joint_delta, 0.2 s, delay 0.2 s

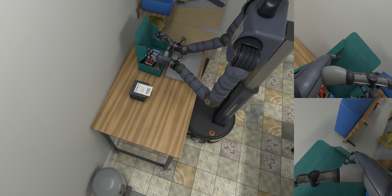R joints 8 1 -34 79 80 39 15, 610 -40 177, 85 53 9, 52 -85 6, 96, tips 102 -19 77, 16 76 125, 4 139 114, -16 133 108, -35 120 90. L joints 4 14 -36 91 81 23 19, 566 33 178, 63 -78 2, -77 -63 -12, 96, tips 101 19 77, 23 -120 118, 3 -122 123, -12 -145 98, -38 -123 85. Torso joints 830. Base. Camera 258 923 1217, 19 -42 -89, -92 -39 -1

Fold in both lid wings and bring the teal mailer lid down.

R492507503514503496497499t500500500i500501500r500501501l499504495 L491509503513501498500500t500499501i500498498m500500500r486498496l500500500 B500500500
